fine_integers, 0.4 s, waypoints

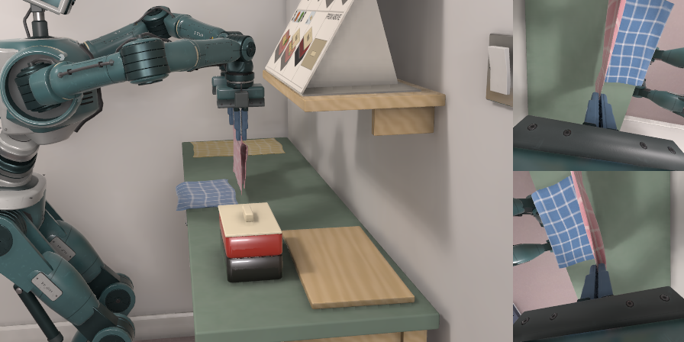R 500 -203 970, 0 7 -100, 100 -6 0, 2. L 513 18 969, -1 -7 -100, -100 7 0, 2. Base. Camera 272 -1786 1281, 16 96 -24, 99 -17 -2
50019,-20258,97027,-22499,-21172,-814,242,51303,1838,96914,21112,-22553,692,240,0,0,0

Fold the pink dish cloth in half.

49873,-22033,96763,-22437,-21294,-695,26,51098,53,96754,21198,-22465,687,0,-3,-2,0
